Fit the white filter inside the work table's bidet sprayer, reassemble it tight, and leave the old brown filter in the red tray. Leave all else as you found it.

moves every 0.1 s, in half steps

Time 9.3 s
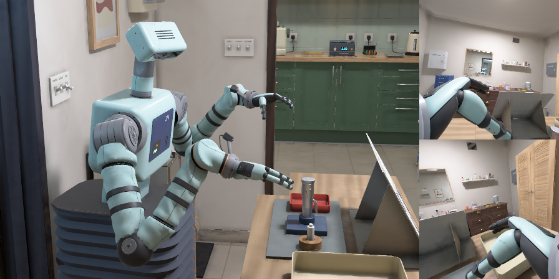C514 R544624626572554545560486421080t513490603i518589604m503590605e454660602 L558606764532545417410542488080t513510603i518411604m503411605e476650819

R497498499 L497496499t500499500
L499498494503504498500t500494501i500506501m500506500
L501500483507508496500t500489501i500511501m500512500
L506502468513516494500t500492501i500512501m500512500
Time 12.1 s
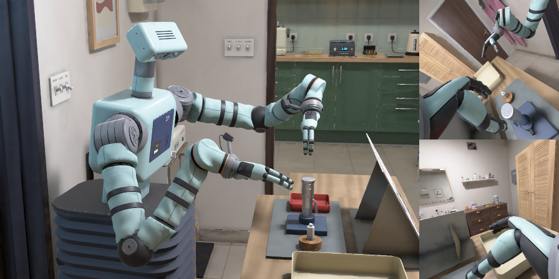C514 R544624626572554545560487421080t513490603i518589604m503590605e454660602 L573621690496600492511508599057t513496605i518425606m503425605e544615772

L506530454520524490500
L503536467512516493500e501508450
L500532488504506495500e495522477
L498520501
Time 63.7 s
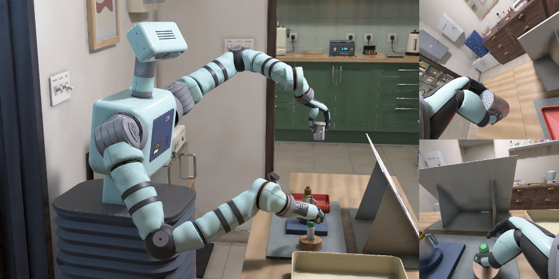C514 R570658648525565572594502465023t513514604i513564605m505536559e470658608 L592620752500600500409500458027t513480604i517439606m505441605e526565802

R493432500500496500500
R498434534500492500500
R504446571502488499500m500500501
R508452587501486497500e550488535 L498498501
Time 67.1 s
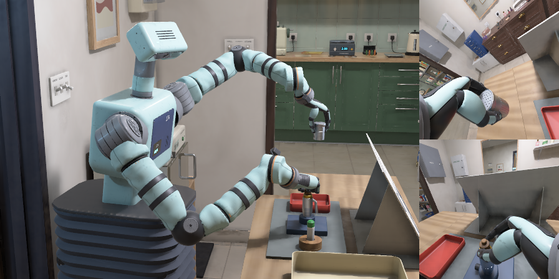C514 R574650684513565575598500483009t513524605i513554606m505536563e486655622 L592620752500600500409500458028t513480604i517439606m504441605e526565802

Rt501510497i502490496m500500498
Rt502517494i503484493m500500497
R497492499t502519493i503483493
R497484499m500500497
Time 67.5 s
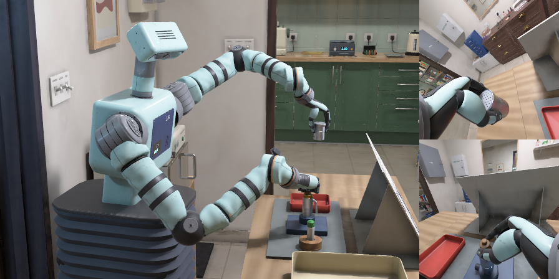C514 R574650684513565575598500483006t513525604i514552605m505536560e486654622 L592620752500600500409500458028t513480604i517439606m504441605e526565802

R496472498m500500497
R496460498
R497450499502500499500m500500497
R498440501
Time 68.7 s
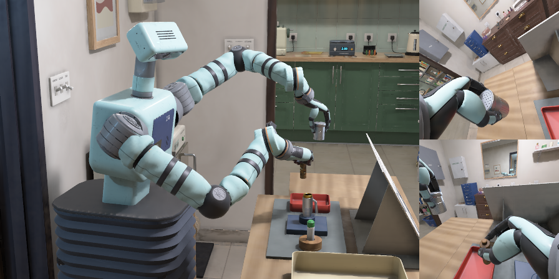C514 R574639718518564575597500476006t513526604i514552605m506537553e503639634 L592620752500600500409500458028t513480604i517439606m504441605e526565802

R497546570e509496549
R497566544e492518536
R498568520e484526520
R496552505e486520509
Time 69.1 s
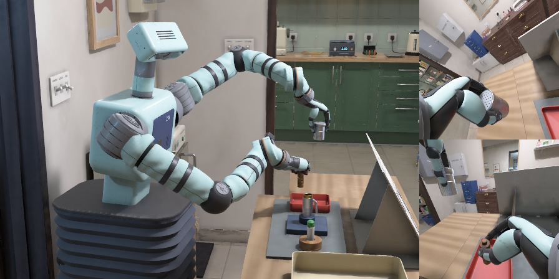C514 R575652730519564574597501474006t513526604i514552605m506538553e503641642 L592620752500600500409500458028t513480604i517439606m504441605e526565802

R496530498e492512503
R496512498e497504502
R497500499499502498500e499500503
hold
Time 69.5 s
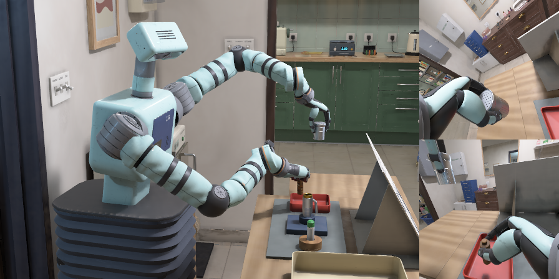C514 R575657729520564574596500474006t513526604i514552605m506538553e501643643 L592620752500600500409500458028t513480604i517439606m504441605e526565802

R497496499500500500500
R497502499501500502500
R499510498499500506500
R500522500497500507500
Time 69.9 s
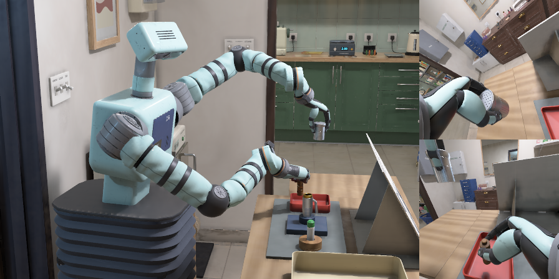C514 R575658730519565574596502474006t513526604i514552605m506538553e502643643 L592620752500600500409500457028t513480604i517439606m504441605e526565802

R498534501499500506500
R497534499t503517494
R498528497
R496518498
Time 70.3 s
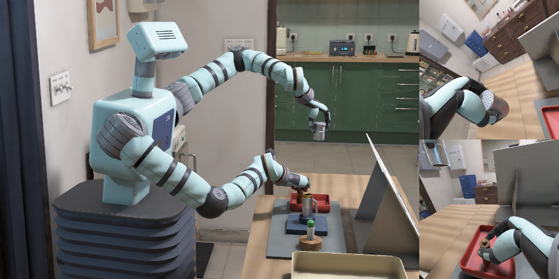C514 R575666730517566573596504474006t513525604i514552605m506538553e500645644 L592620752500600500409500458028t513480604i517439606m504441605e526565802

R497508499
R497502499
hold
hold
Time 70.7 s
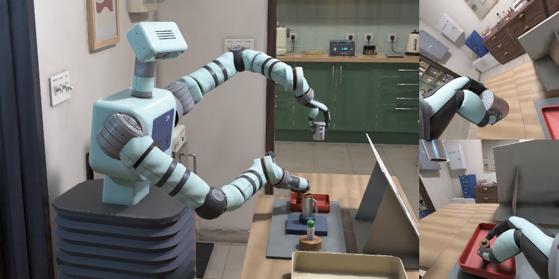C514 R575667730517566573596504474006t514525604i514552605m506538553e500646645 L592620752500600500409500458028t513480604i517439606m504441605e526565802

hold
Rt501509498i500492498
Rt499500500i500499500
Rt500499500i500501500
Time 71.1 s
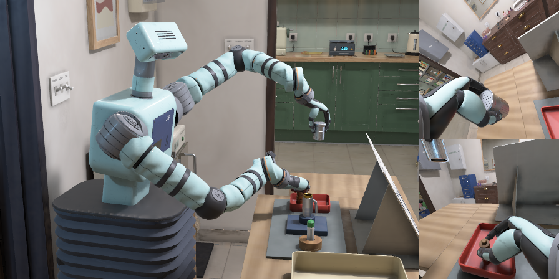C514 R575667730517566573596504474008t514524604i514553605m506538553e500646645 L592620752500600500409500458028t513480604i517439606m504441605e526565802

Rt500499500i501501500
Rt500498500i500502500
Rt500498500i500503500
Rt499490500i499510500m500499504
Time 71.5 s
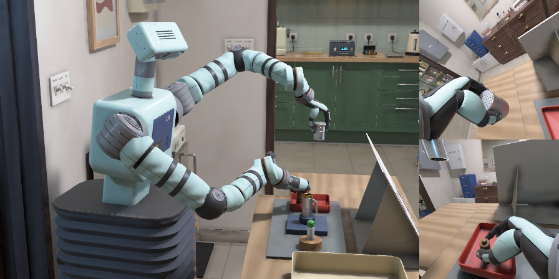C514 R575668730517566573596504474012t514522604i514556605m506537553e500646645 L592620752500600500409500458028t513480604i517439606m504441605e526565802

R496492498i499510500m500499506
R498478497m500498506
R497458495i499504500m500500505e514482491
R496432490m500500504e518474487
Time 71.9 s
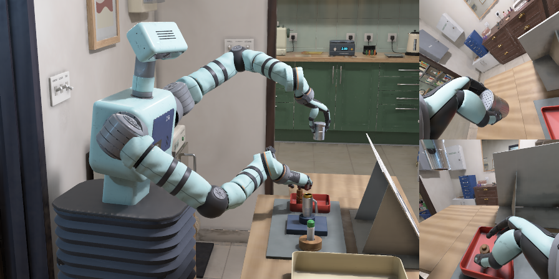C514 R575662729517566573596504474024t513514604i513565605m506536560e501644644 L592620752500600500409500458028t513480604i517439606m504441605e526565802

R495412484e521470484
R494408471e517470475
R494418452e517466456
R490440428499502498500e506474435
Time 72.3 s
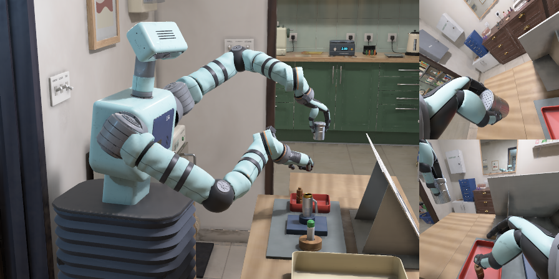C514 R574644721518566573596504473025t513513604i513565605m506536562e505638637 L592620752500600500409500458028t513480604i517439606m504441605e526565802

R490464409e490490424
R491482399502502499500e477500418
R491494395502504499500e467504417 Lt501476492i500517495m499509497
R490498393e463502419
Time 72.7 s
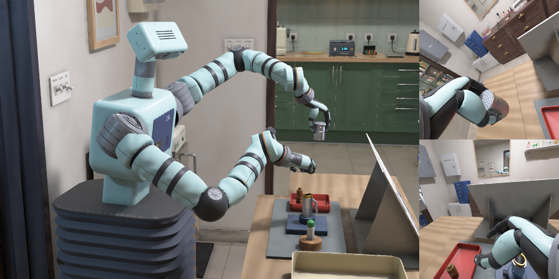C514 R572641699521565573596503471025t513513604i513565605m506536562e500637620 L592620752500600500409500458027t512480604i518439606m503441605e526565802

R491498395502502499500e457498421
R491500395501502497500
R490500393499502498500
R490498393500504500500
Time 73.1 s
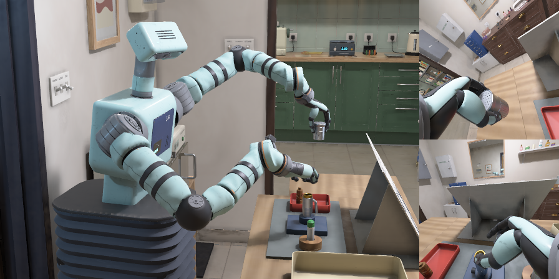C514 R571641676523565572595501469025t513513604i513565605m506536562e490636603 L592620752500600500409500458027t511480604i518439605m503441605e526565802

R491498395
R492498397501502497500
R490500398501502497500
R490508402500504500500
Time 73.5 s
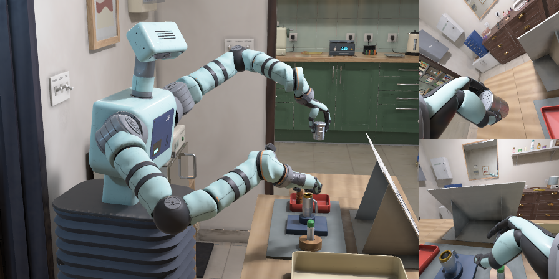C514 R569641653525564572594500467025t513513604i513565605m506536562e478633589 L592620752500600500409500458027t511480604i518439605m503441605e526565802

R491518411500504500500
R494540438
R497556464
R498552485
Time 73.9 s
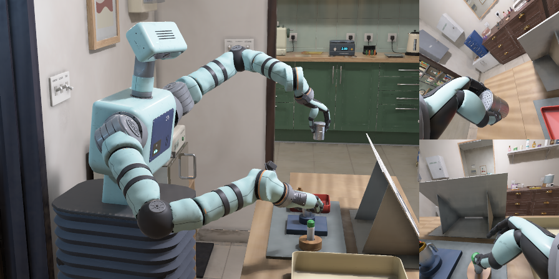C514 R568651641526564572594501466025t513513604i513565605m506536562e469633585 L592620752500600500409500458027t511480604i518439605m503441605e526565802

R498538497
R497518502
R497504502
hold
hold
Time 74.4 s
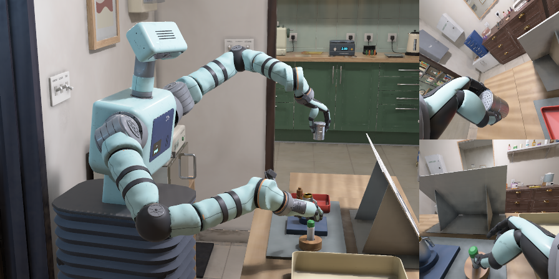C514 R568655641526564572594501466025t513513604i513565605m506536562e468636586 L592620752500600500409500458027t511480604i518439605m503441605e526565802

R499504506t500501500i500499500
R502512511t500506500i500494500
R503522517t500502500i500498500
R505530523t500504500i500496500
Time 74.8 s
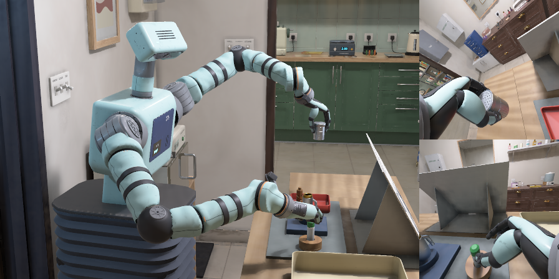C514 R569658643526564572594501466020t513516604i513562605m506536562e469638588 L592620752500600500409500458027t511480604i518439605m503441605e526565802

R508532524t500511498i501490498m500500498
R507530522t500502500i500497500m500500501 Lt503476492
R503524517t500498500i500502500
R500516512t500495501
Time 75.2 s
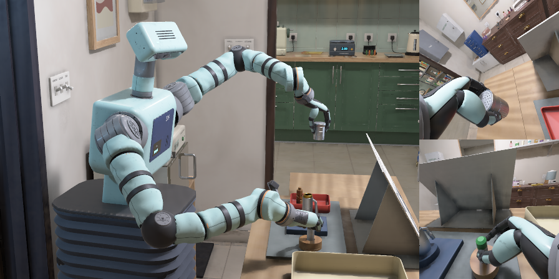C514 R571665648526564572594501466014t513520604i513558605m506536562e470643592 L592620752500600500409500458027t512480604i518439605m503441605e526565802

R500506507
R498500501
hold
R497496499499500498500
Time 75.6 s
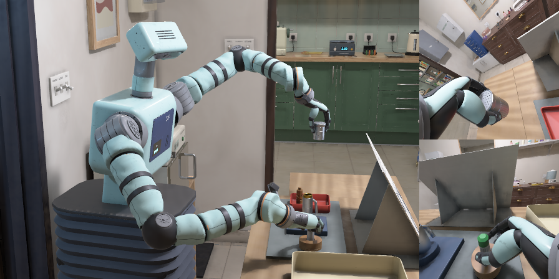C514 R571667649526564572594500466019t513517604i513561605m506536563e471644593 L592620752500600500409500458027t512480604i518439605m503441605e526565802

R498496501
hold
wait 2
Rt500506500i500496500
hold
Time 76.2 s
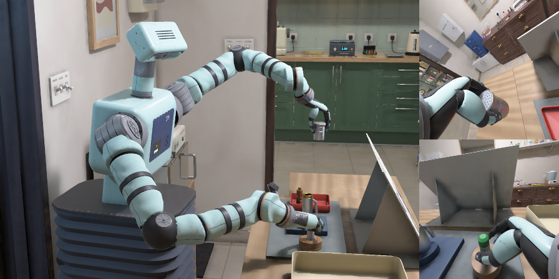C514 R571667649526565572594500466016t513519605i513560605m506536563e471644593 L592620752500600500409500458027t512480604i518439605m503441605e526565802

Ri500496500
Rt500505500i500496500
Rt500504500i500496500
Rt500504500i500496500 Lt504476492
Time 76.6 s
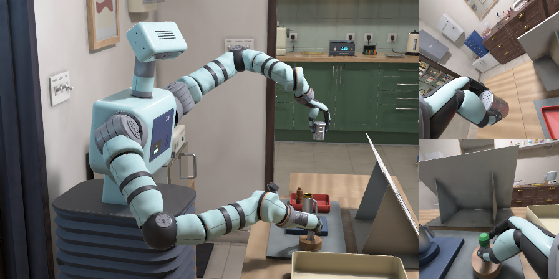C514 R571667649526565572594500466008t513525605i513556605m506536563e471644593 L592620752500600500409500458027t512480604i518439605m503441605e526565802

Rt500504500i500496500
Rt500503499i500497499
Rt500510497i501490497m500500498
Rt501517494i502484494m500500497
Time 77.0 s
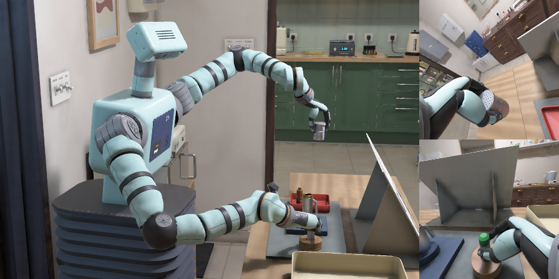C514 R571667649526565572594500466006t513526604i513554605m506536562e471644593 L592620752500600500409500458027t513480604i518439605m503441605e526565802

R497494499t502518493i503483494
R497488499t502518494i503482494m500500497
R497476499m500500497
R498462501
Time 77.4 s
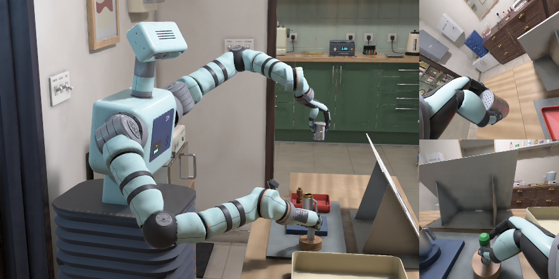C514 R571664649526565572594500466005t513527604i513553605m506536558e471643592 L592620752500600500409500458027t513480604i518439605m503441605e526565802

R498440501m500500497
R497416499
R498404508
R499408524502496499500t502518493m500500498
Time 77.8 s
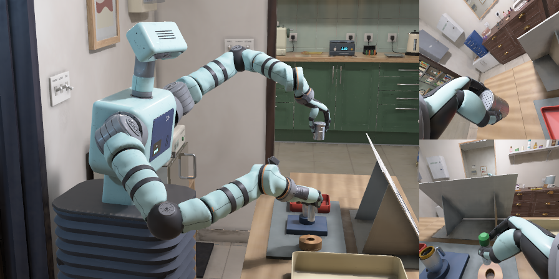C514 R571646650526564572594500466005t513527604i513553605m506536556e474636589 L592620752500600500409500457027t513480604i518439605m503441605e526565802

R502424544500494500500 Lt501476492
R504448563500490500500
R506470577500488500500m500501498
R506486581500488500500
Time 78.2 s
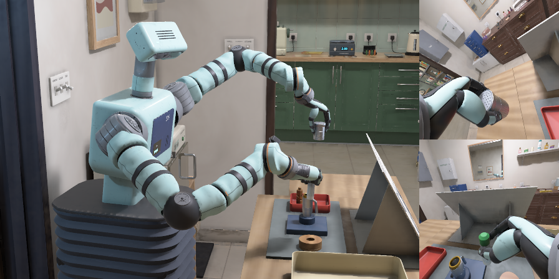C514 R572637664521565573596500473005t513527604i513554605m506537553e484632593 L592620752500600500409500457027t512480604i518439605m503441605e526565802

R506494581500488500500
R506498581502488499500
R503498572502490499500
R501498551500492500500
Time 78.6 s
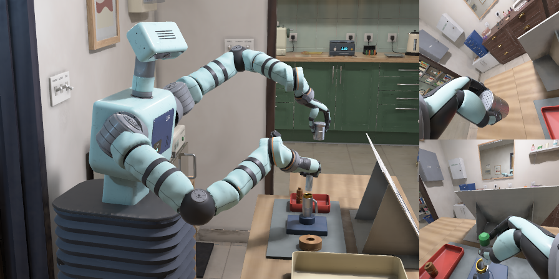C514 R574637681515564575598500481005t513527604i513554605m506537553e492633602 L592620752500600500409500458027t512480604i518439605m503441605e526565802

R500498531
hold
hold
R496496498
hold
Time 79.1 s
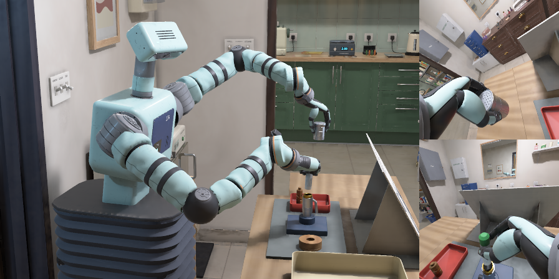C514 R574637684514564575598500482005t513527604i513554605m506537553e494633605 L592620752500600500409500458027t512480604i518439605m503441605e526565802

R497500499501500497500
R497504499500500496500
R496508500500500496500
R494514501499500494500
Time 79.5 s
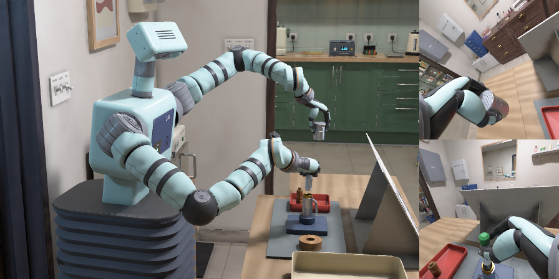C514 R574638684515564575598498482005t513527604i513554605m506537553e493634605 L592620752500600500409500458027t512480604i518439605m503441605e526565802

R494514501499500494500
R496512500
R497510499
R497508499
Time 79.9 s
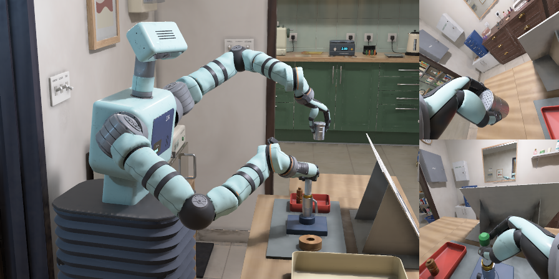C514 R574642684517564575598495482005t513527604i513554605m506537553e492637606 L592620752500600500409500458027t512480604i518439605m503441605e526565802

R497512499
R497518499
R497522499
R497524499
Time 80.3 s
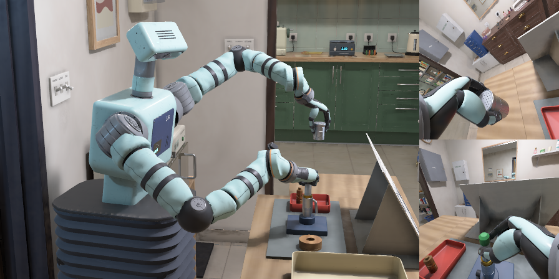C514 R574646684517564575598495482005t513527604i513554605m506537553e490639606 L592620752500600500409500458027t512480604i518439605m503441605e526565802

R497522499
R497516499
R496512498
R499506498
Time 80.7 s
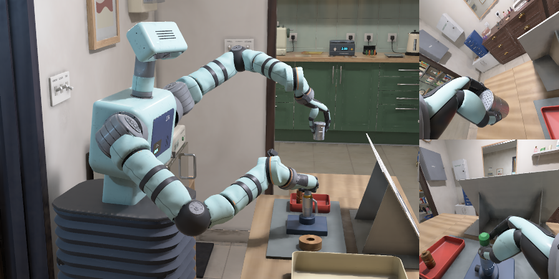C514 R573651684517564575598495482005t513527604i513554605m506537553e489642607 L592620752500600500409500458027t512480604i518439605m503441605e526565802

R499500498
hold
Rt501517494i503482493
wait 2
Rt500509497i501491497
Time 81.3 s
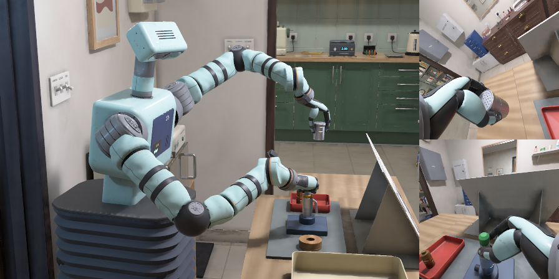C514 R574651684517564575598495482007t513526604i513554605m506537553e489642607 L592620752500600500409500458027t512480604i518439605m503441605e526565802

Rt500501500i500501500
Rt500499500i500501500
Rt500499500i500501500 L497496495
Rt500498500i500502500 L493498481500498500500
Rt500498500i500503500 L486502459500494500500
Rt500490500i500508500m500499504 L478506431502490499500
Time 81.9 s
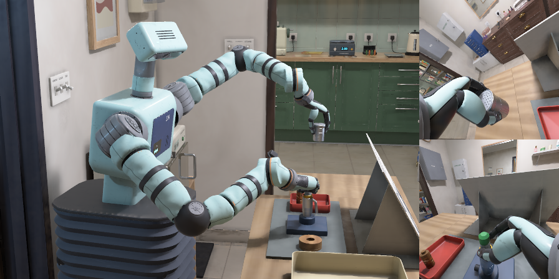C514 R574651684517564575598495482010t513524604i513557605m506537553e489642607 L591621748500600500410500456027t512480604i518439605m503441605e528564799

Rt500489500i500509500m500500505 L471510409501488497500
R495488489m500500505 L469510399499486498500
R491478478i500503500m499500505 L469510399500486500500
R483470458m499500505 L469510401500486500500
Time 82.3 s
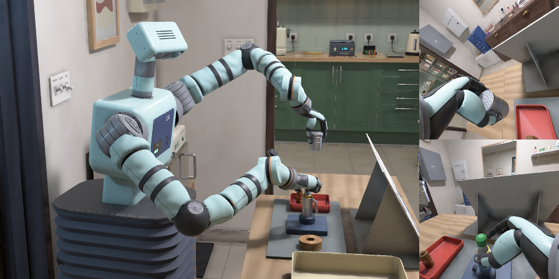C514 R573649682517564575598495482024t513514604i512565605m506537558e488641605 L586624727501600501415501447027t512480604i518440605m503441605e535561781

R475466442 L468510400499486498500
R460478428m500500502 L469512401499486498500
R447494420e438480431 L469510401500486500500
R441504417e426478431 L469510401500486500500
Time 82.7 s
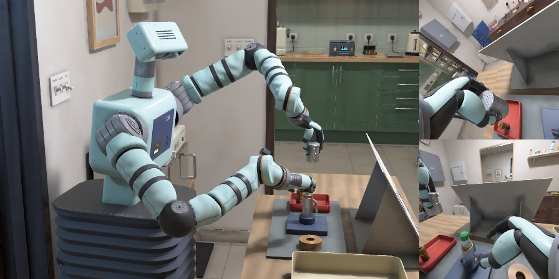C514 R565645666517564575598495482025t513513604i512565605m505537562e479636592 L579627705501600501422501437027t512480604i518440605m503441605e538559757

R440510420 L470512403499486498500
R451508437 L474516413499488498500
R467504459 L477518429497490499500
R484500482 L487518464497494499500
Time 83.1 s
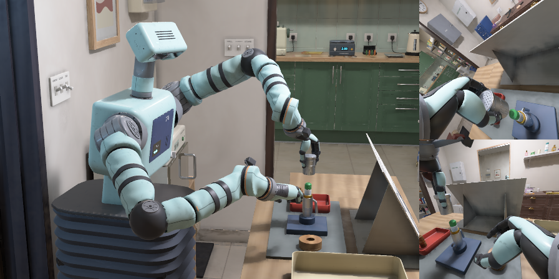C514 R555647652517564575598495482025t513513604i512565605m505537562e464632582 L574631685501600501429502430027t512480604i518440605m503441605e535561736

L495516492
R499498506 L499510503
hold
hold
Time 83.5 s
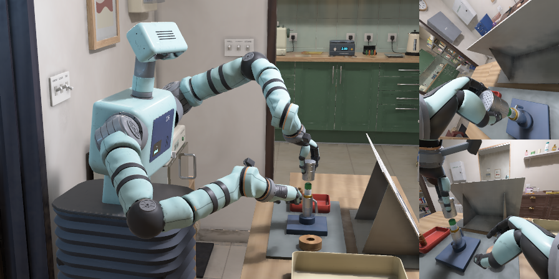C514 R555648651517564575598495482025t513513604i512565605m505537562e464632581 L574634684501600501429501429027t512480604i518440605m503441605e536563734

hold
hold
L499496506
R500498504 L501496509
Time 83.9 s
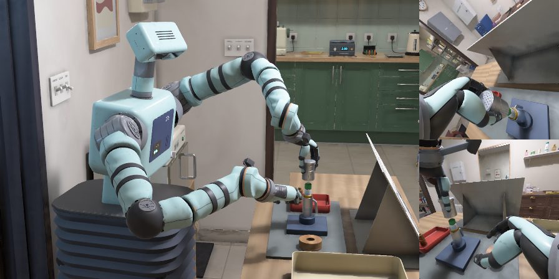C514 R555648651517564575598495482025t513513604i512565605m505537562e463631581 L573634684502600501429502430027t512480604i518440605m503441605e536563734

R500498504
hold
hold
L498504501
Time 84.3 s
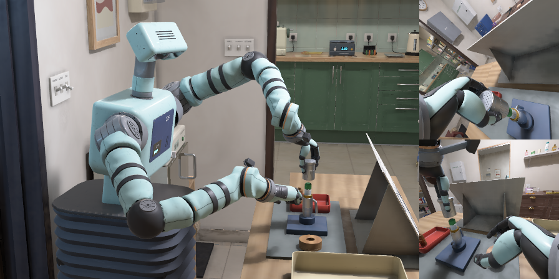C514 R555648651517564575598495482025t513513604i512565605m505537562e464632581 L574634684501600501429501430027t512480604i518440605m503441605e536563735

L497510502
L498518504
L499528503
L499532503
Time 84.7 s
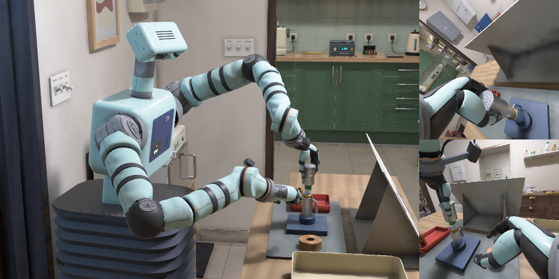C514 R555648651517564575598495482025t513513604i512565605m505537562e464632581 L574638684502600501429502429027t512480604i518440605m503441605e537566734

L498532504
L498526504
L498518504
L498510501
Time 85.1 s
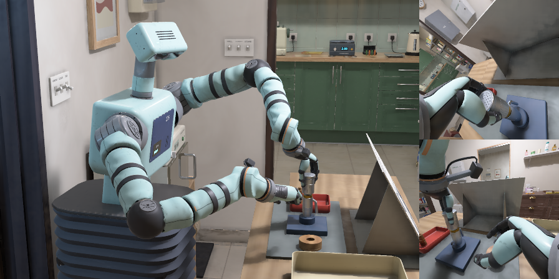C514 R555648651517564575598495482025t513513604i512565605m505537562e464632581 L574645685501600501429502430027t512480604i518440605m503441605e538569733

L498506501t503477493i499517495m501509496
L498506504
L498506504
hold
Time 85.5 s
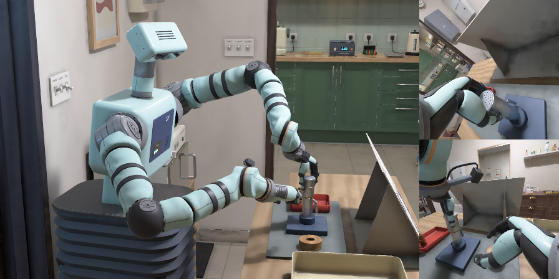C514 R555648651517564575598495482025t513513604i512565605m505537562e464632581 L574647685502600501429502429027t513481604i518440605m503441605e538570732

L498500501
hold
hold
L498500501500510500500
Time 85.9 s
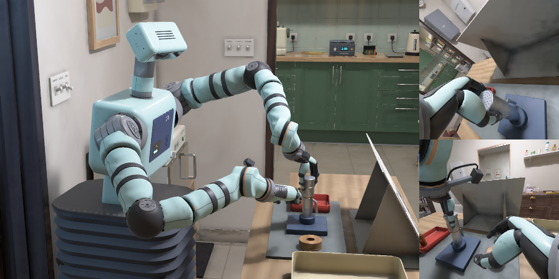C514 R555648651517564575598495482025t513513604i512565605m505537562e464632581 L574647685502600501428501430027t513481604i517440605m503441604e538570732

L499500503500520500500
L499500503500532500500
L499500503500544500500
L499500503500558500500
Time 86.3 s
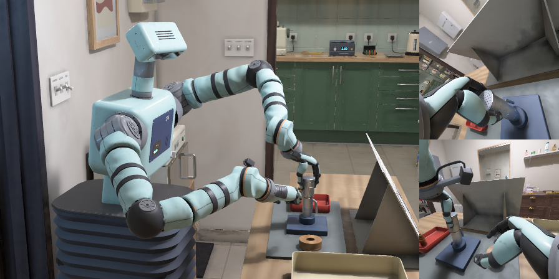C514 R555648651517564575598495482025t513513604i512565605m505537562e464632581 L574647685502600500412502453027t513481604i517440605m503442604e540570738

L499500503501570502500
L499500503501586502500t501476492m501508497
L501502502498598501500
L500500504498604501500
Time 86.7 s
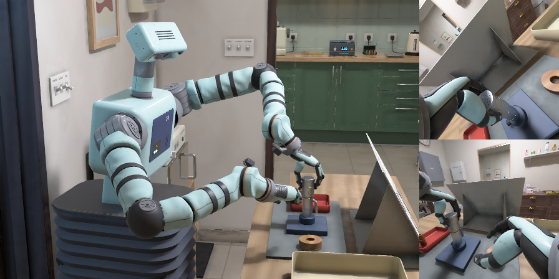C514 R555648652517564575598495482025t513513604i512565605m505537562e464632581 L574647685500600500401500517027t512481604i517440605m504442604e544575756

L500500504500606500500
L499502503500606500500
L499502503499606503500
L501500502499602503500
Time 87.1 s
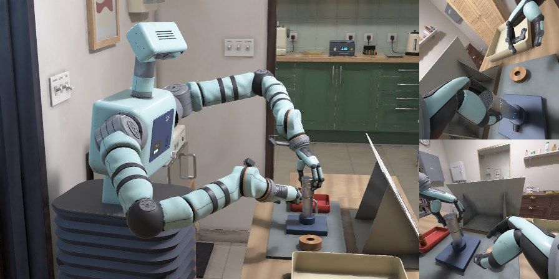C514 R555648651517564575598495482025t513513604i512565605m505537562e464632581 L574647685499600501443499582027t512481604i518440605m504441604e545583773

L501500502497598499500e504562518
L501500502497600499500
L501502502500602500500
L501500502498592501500
